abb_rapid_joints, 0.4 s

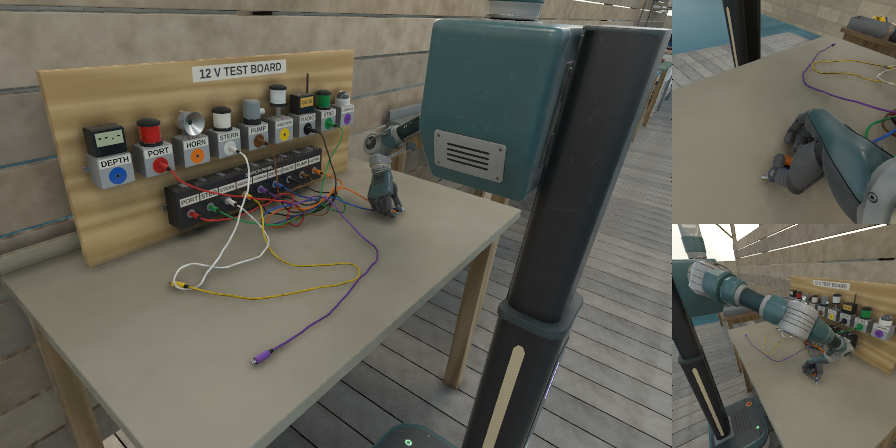R joints 62 51 -100 58 -58 87 76, 389 -342 3, -41 -16 -90, -33 94 -1, 10, tips 22 29 106, 18 65 108, 6 43 74, -10 40 66, -22 39 59. Torso joints 754. Base. Camera -190 663 557, 55 -69 -46, -76 -64 5
MoveAbsJ [61.9,51.4,-100.3,58.0,-57.5,86.7,76.0], vmax, fine, tool0;
g_MoveTo 10.3;
Set_thumb [21.7,28.7,106.0];
Set_index [18.0,64.5,108.2];
Set_middle [6.1,43.3,74.3];
Set_ring [-9.7,40.3,65.6];
Set_little [-21.6,39.4,59.3];
Set_torso [754.0];
Set_base [0.0,0.0,0.0];

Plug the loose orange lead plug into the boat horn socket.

MoveAbsJ [61.6,47.8,-99.8,52.5,-56.7,88.6,74.2], vmax, fine, tool0;
g_MoveTo 11.3;
Set_thumb [11.5,27.5,107.1];
Set_index [18.0,64.6,108.2];
Set_middle [6.2,43.4,73.8];
Set_little [-21.3,39.6,59.2];
